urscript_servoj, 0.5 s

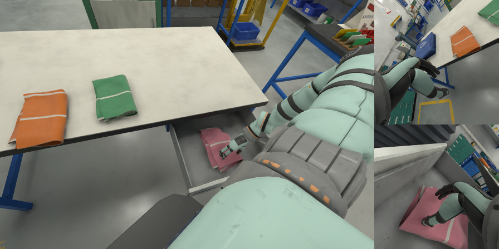R joints -11 102 -54 109 -5 33 24, 155 -432 694, -9 4 -99, 42 91 0, 63, tips 12 2 105, 17 77 106, 3 77 106. L joints 51 74 -18 139 104 -118 105, 430 239 1003, 0 0 -100, -100 0 0, 40, tips 13 -13 104, 18 -65 105, 3 -66 105. Torso joints 199. Base. Head -43 49. Camera 140 -54 1307, 34 -45 -83, -67 -73 12
servoj([-0.1985, 1.7889, -0.9485, 1.9049, -0.0883, 0.5700, 0.4104]) # right
rq_move(56) # right
set_thumb([0.012, 0.002, 0.105]) # right
set_index([0.017, 0.077, 0.106]) # right
set_middle([0.003, 0.077, 0.106]) # right
servoj([0.8927, 1.2925, -0.3220, 2.4242, 1.8207, -2.0670, 1.8290]) # left
rq_move(129) # left
set_thumb([0.013, -0.013, 0.104]) # left
set_index([0.018, -0.065, 0.105]) # left
set_middle([0.003, -0.066, 0.105]) # left
set_torso([0.199])
set_base([0.000, 0.000, 0.0000])
set_head([-0.7507, 0.8514])

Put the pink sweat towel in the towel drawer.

servoj([-0.1476, 1.7303, -0.9732, 1.8688, -0.1650, 0.5513, 0.4854]) # right
set_thumb([0.013, 0.002, 0.105]) # right
set_index([0.018, 0.077, 0.106]) # right
set_middle([0.002, 0.078, 0.106]) # right
set_thumb([0.013, -0.013, 0.105]) # left
set_index([0.018, -0.066, 0.106]) # left
set_head([-0.7491, 0.8511])
